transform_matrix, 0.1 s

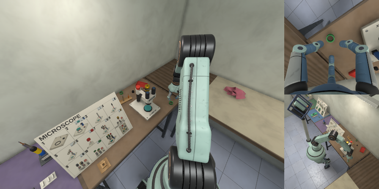R 289 -449 891, 1 -3 -100, 88 48 -1, 49, tips 0 -33 146, 28 16 146, -29 16 146. Base. Camera 29 153 1543, 50 -49 -72, -70 -71 0
matrix: -0.475 0.880 0.013 0.289 0.879 0.475 -0.035 -0.449 -0.037 -0.005 -0.999 0.891; gripper: 0.049; thumb: 0.000 -0.033 0.146; index: 0.028 0.016 0.146; middle: -0.029 0.016 0.146
base: 0.000 0.000 0.000

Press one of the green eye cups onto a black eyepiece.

matrix: -0.461 0.887 0.007 0.287 0.887 0.461 -0.014 -0.455 -0.016 0.000 -1.000 0.859; middle: -0.028 0.016 0.146
